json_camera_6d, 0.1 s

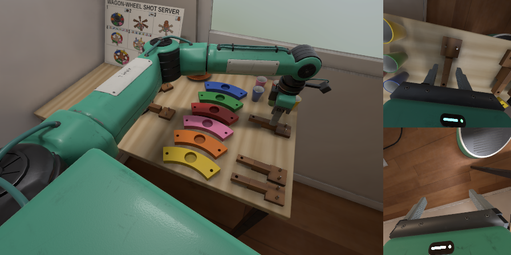R 548 283 216, 0 64 77, -85 -40 33, 110. L 294 -38 625, 1 64 77, -39 71 -59, 46. Base. Head 32 50. Camera 1317, 0 -64 -77
{"right": {"position": [0.548, 0.283, 0.216], "rotation": [-0.523, 0.656, -0.543, -0.852, -0.403, 0.334], "gripper": 0.110}, "left": {"position": [0.294, -0.038, 0.625], "rotation": [0.922, 0.294, -0.253, -0.387, 0.709, -0.589], "gripper": 0.046}, "base": [0.000, 0.000, 0.000], "head": [0.550, 0.879]}

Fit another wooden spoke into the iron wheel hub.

{"right": {"position": [0.548, 0.284, 0.216], "rotation": [-0.523, 0.657, -0.543, -0.852, -0.402, 0.334], "gripper": 0.110}, "left": {"position": [0.292, -0.038, 0.625], "rotation": [0.922, 0.294, -0.253, -0.388, 0.709, -0.589], "gripper": 0.046}, "base": [0.000, 0.000, 0.000], "head": [0.550, 0.879]}
